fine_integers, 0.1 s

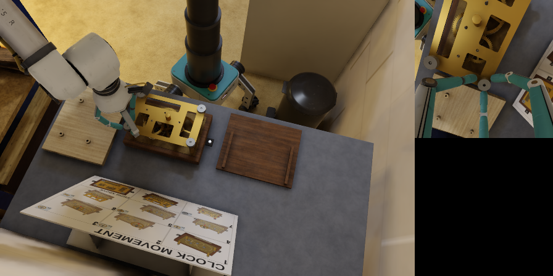R 184 -564 88, 0 -1 -100, 27 -96 1, 30, tips 0 -22 199, 18 11 199, -19 11 199. Base. Camera 573 -717 872, -23 30 -93, 79 61 0
18404,-56406,8814,31046,4343,-46,3037,0,-2174,19920,1845,1084,19888,-1882,1064,19934,0,0,0

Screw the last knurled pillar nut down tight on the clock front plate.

18421,-56413,8793,28312,13470,-7,2648,0,-1874,19920,1645,934,19888,-1582,914,19934,8,-7,2
